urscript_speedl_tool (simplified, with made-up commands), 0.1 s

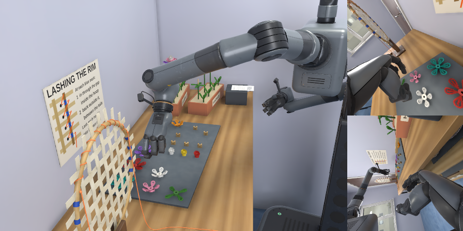R 440 550 1334, -9 -44 -89, -83 53 -18, 50, tips 17 13 124, 27 79 125, 6 80 125, -16 80 121. L -85 515 851, -1 100 -1, 25 1 97, 15, tips 17 -24 108, 26 -68 109, 6 -44 74, -13 -40 66. Base. Camera 1491, -2 41 91, 100 5 0

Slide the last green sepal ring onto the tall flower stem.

right: speedl(in_tool([0.000, 0.000, 0.000, 0.00, 0.00, 0.00]), a=5)
right: rq_move(121)
right: set_thumb([0.000, 0.000, 0.000])
right: set_index([0.000, 0.000, 0.000])
right: set_middle([0.000, 0.000, 0.000])
right: set_ring([0.000, 0.000, 0.000])
left: speedl(in_tool([-0.166, -0.140, 0.150, -0.05, -0.01, -0.35]), a=5)
left: rq_move(214)
left: set_thumb([0.000, 0.000, 0.000])
left: set_index([0.000, 0.000, 0.000])
left: set_middle([0.000, 0.000, 0.000])
left: set_ring([0.000, 0.000, 0.000])
set_base([0.000, 0.000, 0.00])
